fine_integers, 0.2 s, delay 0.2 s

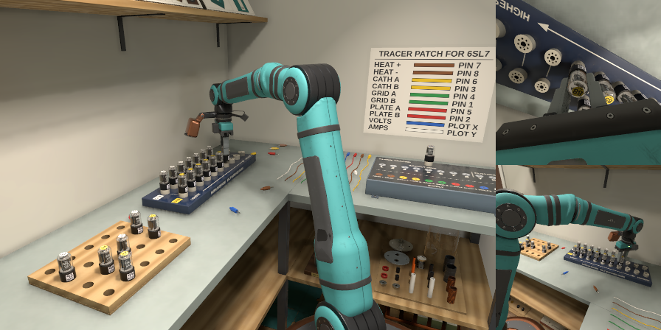R 474 -618 102, 0 0 -100, -40 91 0, 28. Base. Camera 227 745 514, 11 -94 -33, -99 -11 -2
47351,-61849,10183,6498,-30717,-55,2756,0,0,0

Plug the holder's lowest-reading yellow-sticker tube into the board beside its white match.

47332,-61923,9597,6498,-30701,-61,18,4,4,-2
